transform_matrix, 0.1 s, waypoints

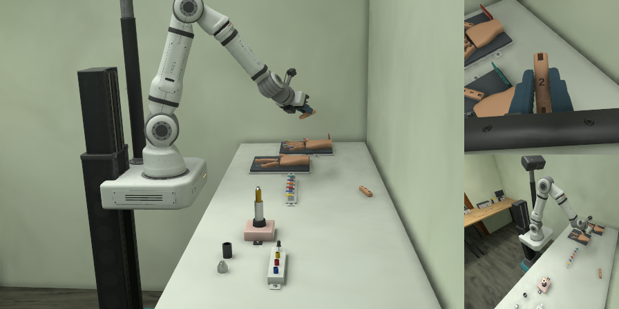R 543 247 249, 54 66 -52, 81 -58 9, 16. Base. Camera 561 -1678 581, -15 96 -25, 99 14 -4
matrix: 0.239 0.805 0.542 0.543 0.467 -0.585 0.663 0.247 0.851 0.095 -0.516 0.249; gripper: 0.016
base: 0.000 0.000 0.000

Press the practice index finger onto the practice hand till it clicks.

matrix: 0.332 0.703 0.629 0.519 0.411 -0.708 0.574 0.266 0.849 0.068 -0.524 0.250; gripper: 0.000
base: 0.000 0.000 -0.001
